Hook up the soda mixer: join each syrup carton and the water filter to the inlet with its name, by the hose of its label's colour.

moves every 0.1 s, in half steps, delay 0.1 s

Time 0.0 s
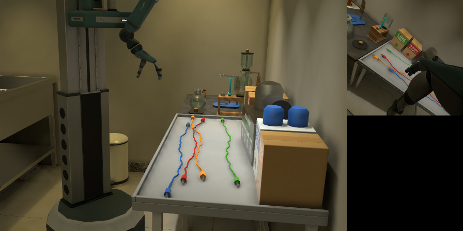C513 R468566739500600501598500479096t515488623i521606624m504606625e480435732

hold
B501500498
B503500492
B505500483
B508500473
R500500498 B511500465
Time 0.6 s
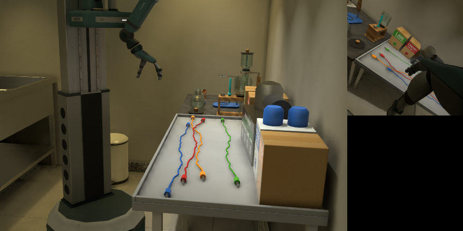C513 R468566734500600500597500475096t515488623i521606624m504606625e480435727

B513499457
R500500498 B515499450
B517499443
B519499438
B521499432
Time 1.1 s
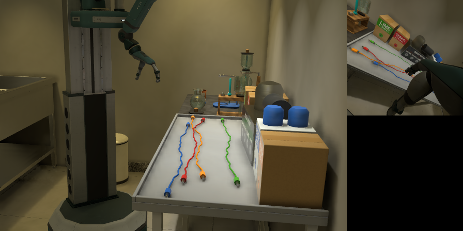C513 R467566715500600500591500459096t515488623i521606624m504606625e478435709

R498500498 B523498428
B524498423
B524498421
B525498420
B526498418
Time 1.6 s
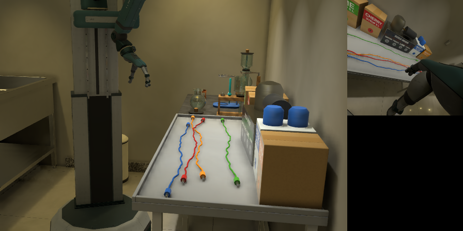C513 R459566685500600500576500435096t515488623i521606624m504606625e468435677

B526498417
B525498418
B525498420
B524498422
B523498425
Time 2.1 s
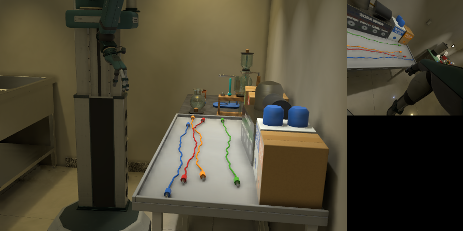C513 R440566656500600500552500415096t515488623i521606624m504606625e446435645

B522498430
B520498435
B518498441
B516499447
B515499454
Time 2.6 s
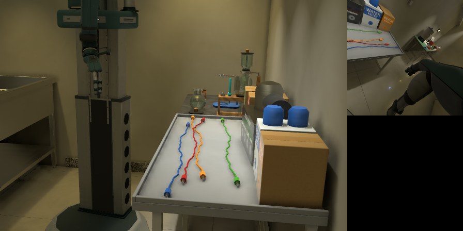C513 R418566637500600500528500404096t515488623i521606624m504606625e418435623

B512499461
R500500500 B510499469
B507499477
R502500502 B504499485
hold
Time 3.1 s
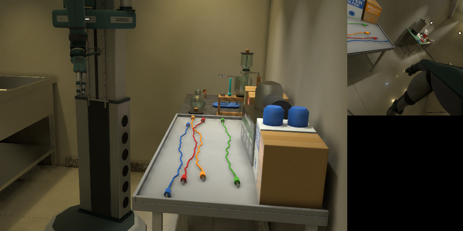C513 R408566631501600500518500402096t515488623i521606624m504606625e407435617

B501499502
B502499510
B503499520
B505499529
R502500500 B506499537
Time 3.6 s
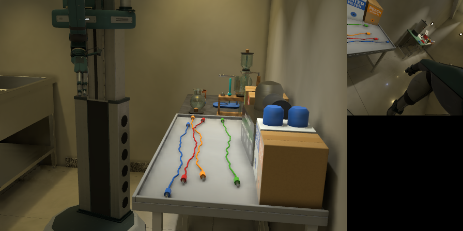C513 R411566630501600500522500402096t515488623i521606624m504606625e410436616

B507499544
B509500551
B510500558
B511500565
B512500570
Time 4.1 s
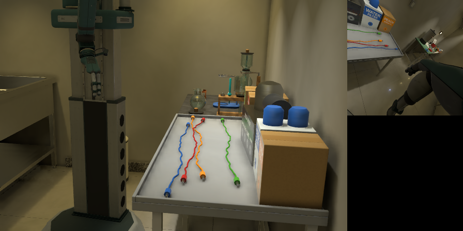C513 R425566630501600500540500408096t515488623i521606624m504606625e427436616

R502498502 B513500575
B514500581
B514500584
B515501588
B515501589
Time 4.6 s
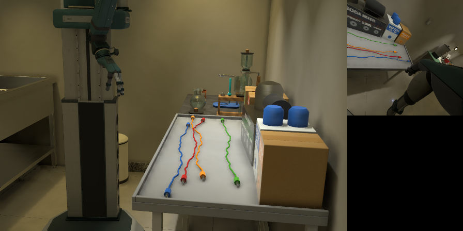C513 R445566634501600501564500423096t515488623i521606624m504606625e450435621

B515501590
B515501590
B515501589
B515501587
B515501584
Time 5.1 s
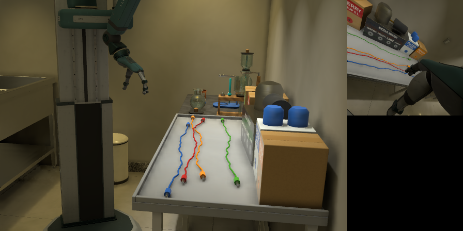C513 R464566645500600501585500447096t515488623i521606624m504606625e473435635

B514501581
B513501578
B513500572
B512500566
B511500560
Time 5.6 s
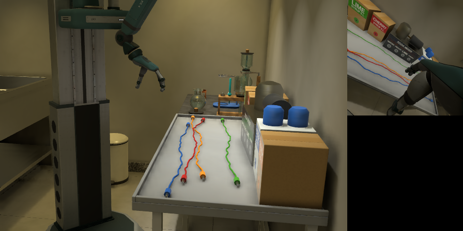C513 R476566657500600501595500469096t515488623i521606624m504606625e486435648

B509500554
R500500500 B508500546
B507500538
B505500529
B504500521
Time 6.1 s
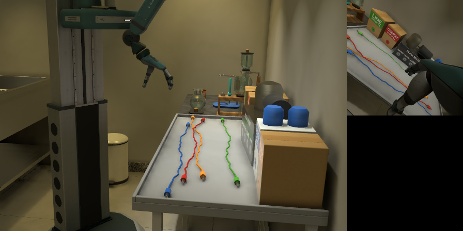C513 R483566667500600501599500486096t515488623i521606624m504606625e495435661

R498500500 B503500511
hold
hold
hold
hold
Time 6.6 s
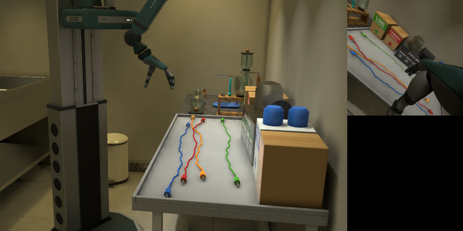C513 R484566669500600501599500489096t515488623i521606624m504606625e497435664

B500500500
Ri499500500m500490500
Ri497500500m500466493
Ri495500500m501445471
Ri495500500m502451457
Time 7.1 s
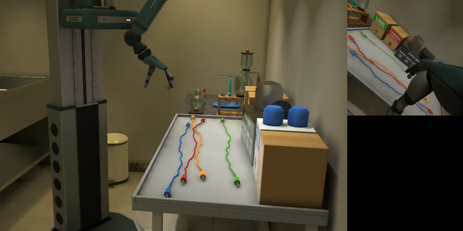C513 R484566669500600501599500489091t515488623i519606624m504582622e497435664

Rm502473462
hold
Rm500497492
Rm500500494
hold
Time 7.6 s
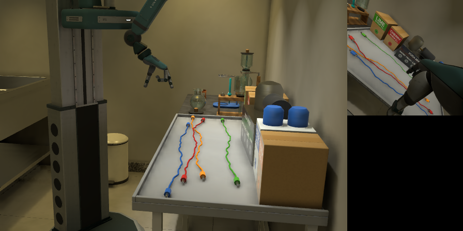C513 R484566669500600501599500489071t515488623i515605624m506543577e497435664

hold
R522490514502498498500t500511502i500483502
R548478530507496497500
R572468546509494495500t500513501i500486501
R584462554511494496500t500510500i500490500
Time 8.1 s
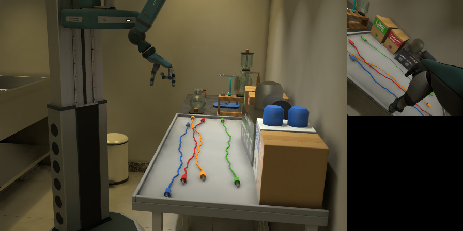C513 R491563673501600504600499491054t515497625i515590626m506544574e496431667

R592460557511496496500t500509500i500490500
R594458558513498494500t500509500i500490500
R591458561513500494500t500509500i500489500
R591460563515502496500t500509500i500495500
R588460567515502496500t500508499i500494499
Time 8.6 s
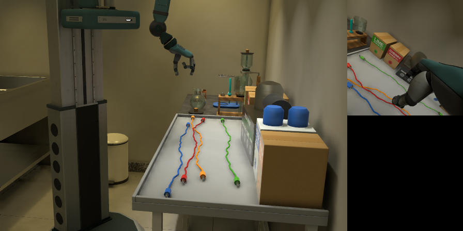C513 R516552689506599515600495493032t515512625i515575626m506544574e488415679

R584460570515500496500t500509499i500496499
R577460577515500496500t500502499i500493499
R574460583515500496500t501518496i502478494m500500498
R567462586515500496500t500503500i500499500m500500501
R562462591515498496500t500502501m500500501
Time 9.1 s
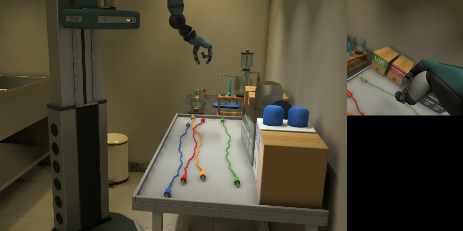C513 R538541710508596528599494491010t516527623i516559622m506544573e482409688

R560462595514498498500i499511503
R557464596514500498500
R555466596516500499500
R555464596516500499500
R554464594516502501500
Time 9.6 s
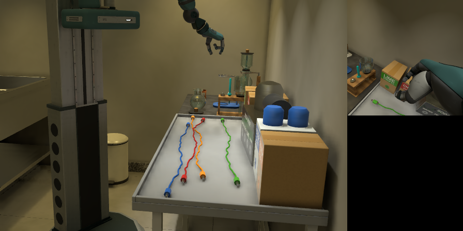C513 R555531738509590542599494491017t515524624i515569625m506544575e480410699

R552466589514502500500
R543472574512502500500
R532480556510502500500
R517488531
hold
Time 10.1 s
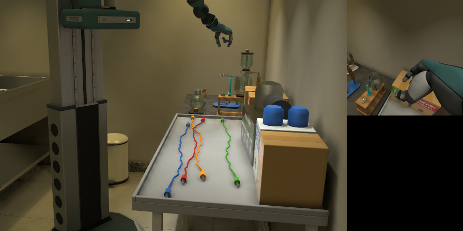C513 R565524756509586550599496489017t515524624i515569625m506544575e480414704

hold
hold
hold
R498504500
R498510500e500510500
R500516500e500518500
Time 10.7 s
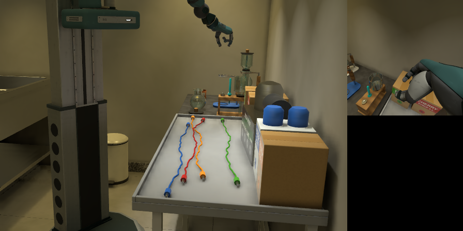C513 R565524756509586550599496489017t515524624i515569625m506544575e480415704

R500522498e498524500
R500530498e500530500
R500538500e500538500
R500542500e500542500
R498548500e502546500
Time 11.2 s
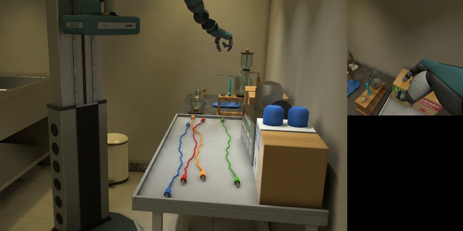C513 R565532756509586550599496489017t515524624i515569625m506544575e481422704

R500550500e504548503
R500546500e502544500
R500542500e500542500
R498540500e500542500
R498540500e500542500
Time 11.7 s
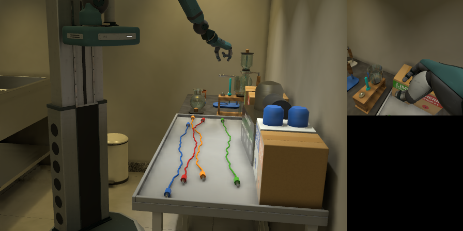C513 R565544756509586550599496489017t515524624i515569625m506544575e481434705

R500542500e500542500
R500544498e500544500
R500544498e500544500
R500540500e500542500
R500540500e500542500
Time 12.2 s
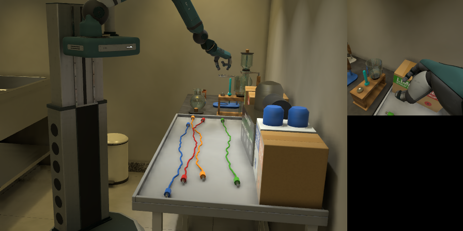C513 R565556756509586550599496489017t515524624i515569625m506544575e481446705

R500540500e500542500
R500540500e500540500
R498538500e500538500
R498540500e500540500
R500540500e500540500
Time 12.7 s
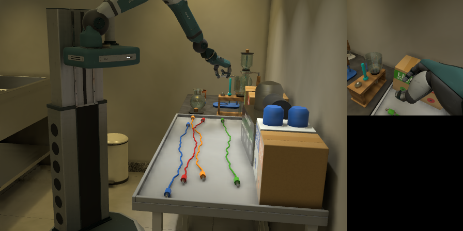C513 R565567756509586550599496489017t515524624i515569625m506544575e481457705

R500538500e500540500
R500538500e500540500
R500540498e500540500
R500540498e500540500
R500542500e500542500
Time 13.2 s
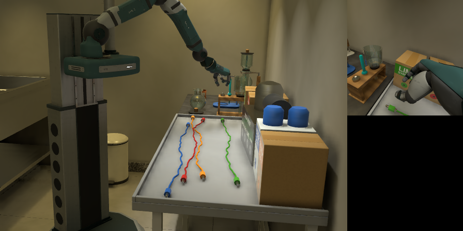C513 R565579756509586550599496489017t515524624i515569625m506544575e481470705

R498540500e498542500
R498544500e500544500
R500542500e500542500
R500542500e500542500
R500540500e500542500
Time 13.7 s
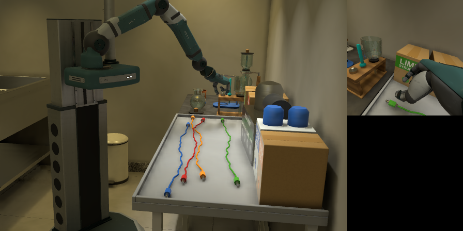C513 R565590756509586550599496489017t515524624i515569625m506544575e481482705

R500542500e500542500
R500542500e500542500
R500542500e500542500
R500540500e500540500
R500538500e500538500
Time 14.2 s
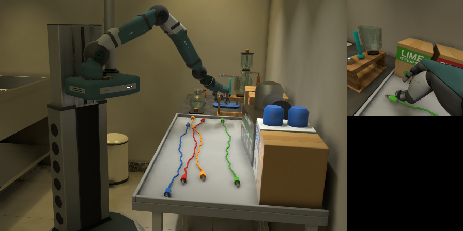C513 R565602756509586550599496489017t515524624i515569625m506544575e481493705

R498536498e500538500
R498538498e498538500
R500540500e500540500
R500536500e500538500
R500530500e496534499
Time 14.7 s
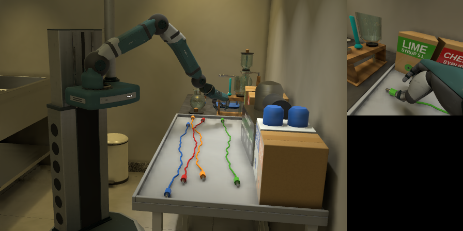C513 R565611756509586550599496489017t515524624i515569625m506544575e481501705

R500522500e496528497
R500516500e498518500
R500508500e500510500
hold
hold
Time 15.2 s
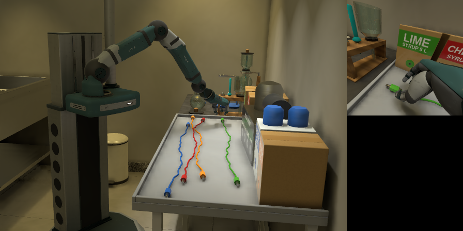C513 R565617756509586550599496489017t515524624i515569625m506544575e480507704

hold
hold
R507518509502500500500
R515532519504502501500
R517540523
R513540520502500500500
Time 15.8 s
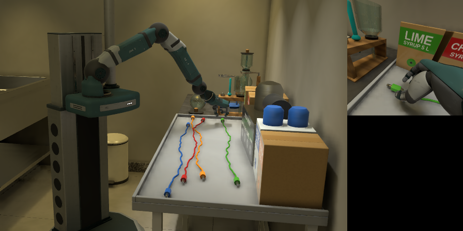C513 R567620758509585551599496488017t515524624i515569625m506544575e482511706

R508536515
R502530511
R499518506
hold
R500506500500500500500t499499500
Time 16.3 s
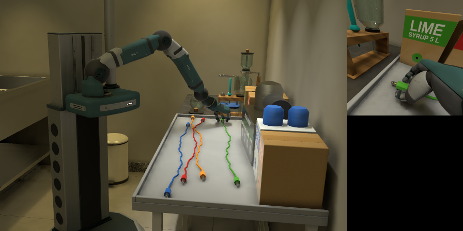C513 R569628762509585552599497489016t516525624i515569625m506544575e485519708

hold
Rt499504500i500495500
hold
R500506498i500495500
Rt498504500i500495500
Rt498504500i500495500
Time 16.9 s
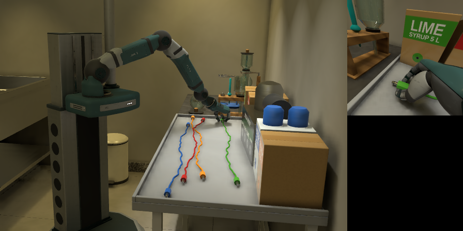C513 R568628762509585552599497489012t517527624i515565625m506544574e485519708

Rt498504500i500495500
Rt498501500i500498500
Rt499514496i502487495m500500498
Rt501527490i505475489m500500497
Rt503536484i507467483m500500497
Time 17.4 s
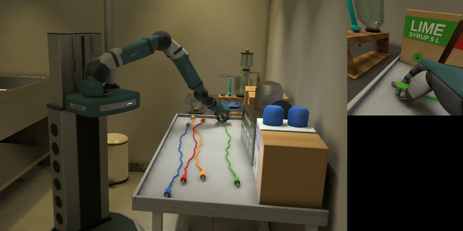C513 R568628762509585552599497489008t517529625i516561626m506544574e485519708

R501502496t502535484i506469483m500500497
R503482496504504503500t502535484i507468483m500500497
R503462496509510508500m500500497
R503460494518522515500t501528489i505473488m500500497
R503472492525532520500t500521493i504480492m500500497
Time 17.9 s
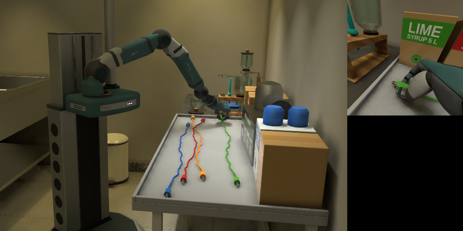C513 R569624762508583555599500485006t517531624i516560625m506544569e484516708

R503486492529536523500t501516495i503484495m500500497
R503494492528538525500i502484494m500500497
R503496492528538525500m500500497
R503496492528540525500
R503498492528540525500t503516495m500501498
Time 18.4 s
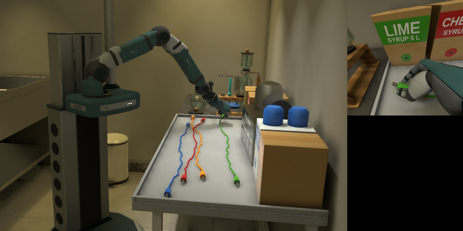C513 R570620761513569571586528458006t515531624i516560625m506544565e483513706

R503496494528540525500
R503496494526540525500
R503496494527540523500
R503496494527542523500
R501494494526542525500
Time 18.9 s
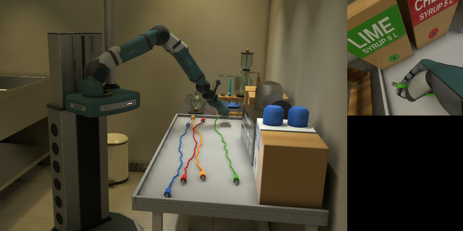C513 R571618760529552580554560441007t516531624i516560625m506545563e482512706

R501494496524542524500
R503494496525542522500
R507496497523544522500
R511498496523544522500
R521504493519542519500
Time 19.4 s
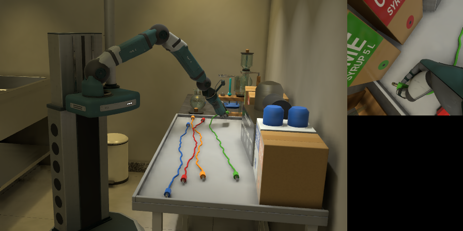C513 R573616759549543576519580443007t516531624i516560625m506545563e482512707

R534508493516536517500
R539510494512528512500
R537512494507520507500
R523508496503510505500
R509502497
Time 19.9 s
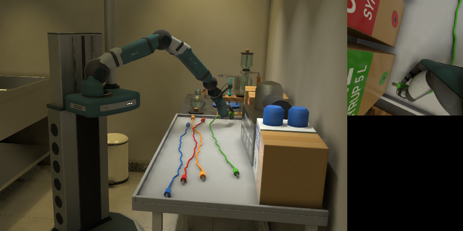C513 R582619757564541565491588453007t516531624i516560625m506545563e485519707

hold
Rt504516495
R502498500502502500500
R512500502505512507500
R522500504506520511500
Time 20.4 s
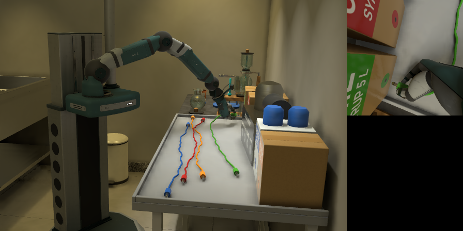C513 R583619757565542564489588453007t517531624i516560625m506545563e486520707

R520500501505514509500
R514500500
R508500499
R506500499500500500500
R509498497
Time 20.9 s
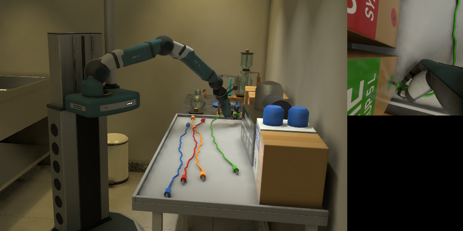C513 R587619757568544559480588457007t518531624i516560625m506545563e488525708

R509498497
R509498497t502518494i503483493
Rt503521493i504479492
Rt504524491i505475490
Rt505527489i505472487
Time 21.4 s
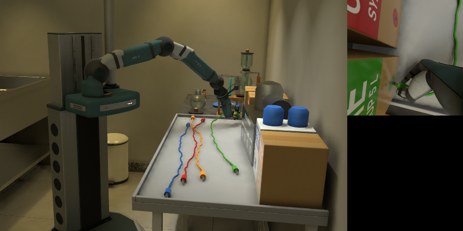C513 R588619757568544558480588457006t516532624i516561626m506545563e488525708

Rt505530487i506469485
Rt506533485i507466482
R502498500t506532485
R496498501
R489500502
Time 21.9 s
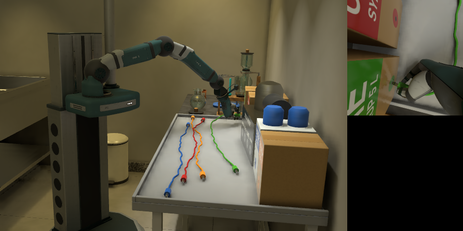C513 R588619757568544558480588457005t516532624i516561625m506545563e488525708

R484500501t504530487i507468484
R486498502t502523491i505474488m500500499
Rt500515495i503481493
Rt500514496i503483494
hold
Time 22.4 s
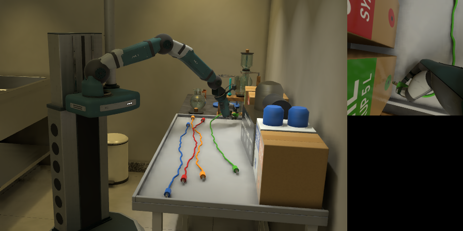C513 R585619757568543559480588458006t518532624i515561626m506545562e487523708

hold
hold
hold
R498500500
hold
hold
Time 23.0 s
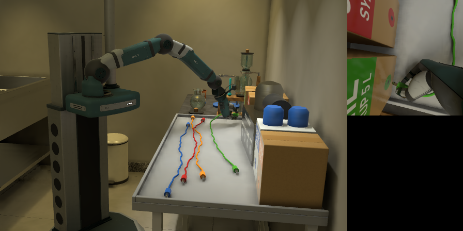C513 R585619757568543559480588458007t518531624i516560625m506545562e487523708

hold
R501498496497492493500
R503496492496484487500
R504494488495482483500
R504496488495482483500
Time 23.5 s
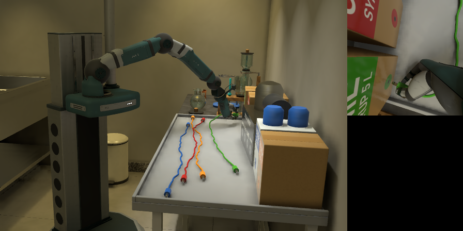C513 R585619757567541562487588455007t518531624i516560625m506545562e487522707

R507498493496488489500
R509500497
R508500499
R506500499
R509500497
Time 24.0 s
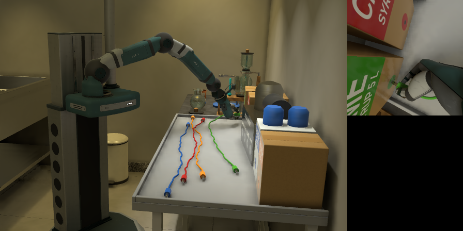C513 R587618756564538566498588452007t518531624i516560625m506545562e487521706

R511498498500500500500
R509498497
R504498499500500500500t501517494i503481493m500500501
Rt501521493i504478491
Rt501524491i505475489
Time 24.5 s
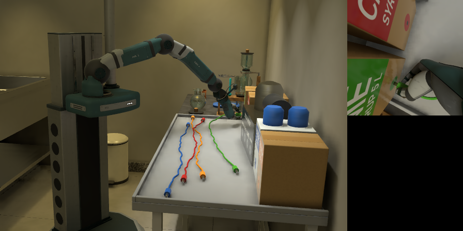C513 R589618755564539566498587451006t518531624i515561625m507545562e488523706

R502498498t502529488i506470486
R508498499t503532486i507467483
R516498499498498498500t502533485i507466482
R520498499
R518498499
